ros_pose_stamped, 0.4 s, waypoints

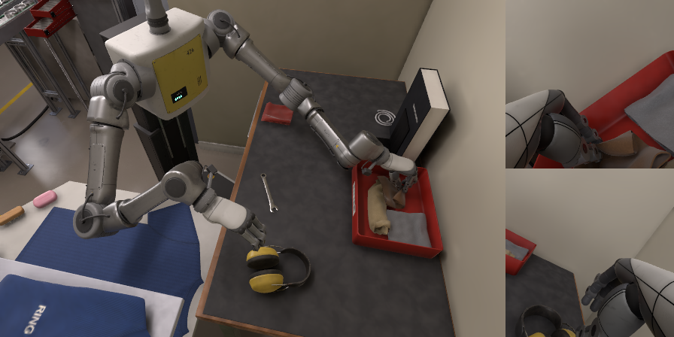R 658 -305 1119, 41 9 -91, 90 8 42, 28, tips 15 28 135, 25 72 136, 7 72 136, -11 74 131. L 931 220 967, 38 9 -92, -86 -34 -39, 0, tips 17 -40 136, 26 -53 135, 7 -54 137, -11 -51 132. Base. Camera 863 -567 1820, -38 49 -78, 80 60 -1
right_pose: {position: {x: 0.6585, y: -0.3048, z: 1.1187}, orientation: {x: 0.655, y: 0.724, z: 0.177, w: 0.125}}
right_gripper: {position: 0.0280}
right_thumb: {thumb_x: 0.0148, thumb_y: 0.0282, thumb_z: 0.1345}
right_index: {index_x: 0.0251, index_y: 0.0724, index_z: 0.1355}
right_middle: {middle_x: 0.0065, middle_y: 0.0724, middle_z: 0.1355}
right_ring: {ring_x: -0.0111, ring_y: 0.0735, ring_z: 0.1314}
left_pose: {position: {x: 0.9308, y: 0.2204, z: 0.9671}, orientation: {x: -0.808, y: 0.554, z: -0.133, w: 0.149}}
left_gripper: {position: 0.0000}
left_thumb: {thumb_x: 0.0166, thumb_y: -0.0401, thumb_z: 0.1361}
left_index: {index_x: 0.0260, index_y: -0.0534, index_z: 0.1354}
left_middle: {middle_x: 0.0068, middle_y: -0.0539, middle_z: 0.1368}
left_ring: {ring_x: -0.0112, ring_y: -0.0513, ring_z: 0.1315}
base: {forward: 0.0000, left: 0.0000, turn_left: 0.000}

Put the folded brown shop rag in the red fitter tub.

right_pose: {position: {x: 0.6585, y: -0.3049, z: 1.1186}, orientation: {x: 0.655, y: 0.724, z: 0.177, w: 0.125}}
right_gripper: {position: 0.0282}
right_thumb: {thumb_x: 0.0149, thumb_y: 0.0277, thumb_z: 0.1343}
right_index: {index_x: 0.0250, index_y: 0.0723, index_z: 0.1355}
left_pose: {position: {x: 0.9401, y: 0.2245, z: 0.9576}, orientation: {x: -0.808, y: 0.554, z: -0.134, w: 0.149}}
left_thumb: {thumb_x: 0.0186, thumb_y: -0.0567, thumb_z: 0.1309}
left_index: {index_x: 0.0234, index_y: -0.0455, index_z: 0.1325}
left_middle: {middle_x: 0.0065, middle_y: -0.0479, middle_z: 0.1342}
